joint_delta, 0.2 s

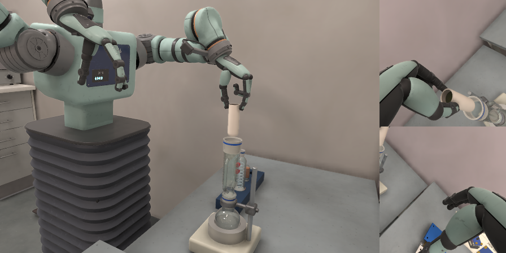R joints 15 136 -4 130 114 -45 60, 397 -319 444, 0 0 -100, 100 0 0, 81, tips 13 -10 103, 18 89 104, 3 90 105. L joints 93 20 -61 80 86 -111 109, 553 -63 383, 0 0 -100, -100 0 0, 12, tips 14 -21 105, 13 -56 106, 5 -37 57. Torso joints 276. Base. Camera 774 -661 496, -48 84 -26, 87 50 2

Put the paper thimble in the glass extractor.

R499500501500500500500500 L482496491502476517498488t501494499i501506499m500500500 B500500500
